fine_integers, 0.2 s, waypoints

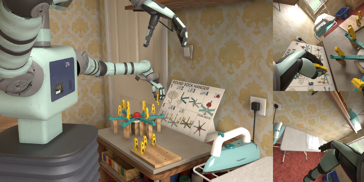R 453 -146 538, 0 0 -100, 100 0 0, 81, tips 13 -10 103, 18 89 104, 3 90 105. L 327 662 190, 1 -1 -100, -89 45 -1, 7, tips 13 -30 104, 19 -50 105, 4 -49 105. Base. Camera 534 -905 567, -20 96 -20, 98 20 -3
45319,-14627,53789,-22193,-22223,1,8060,1260,-1034,10330,1784,8897,10428,338,8962,10529,32721,66217,18993,-16495,26700,-177,679,1293,-2999,10424,1858,-4952,10496,393,-4924,10512,0,0,0

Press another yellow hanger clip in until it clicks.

45294,-14691,53789,-22197,-22211,17,8060,1258,-1031,10331,1785,8896,10429,337,8960,10529,26904,70049,17247,-17757,25880,14,0,1488,-4638,9797,1748,-3915,10105,333,-4334,10265,1,-1,0
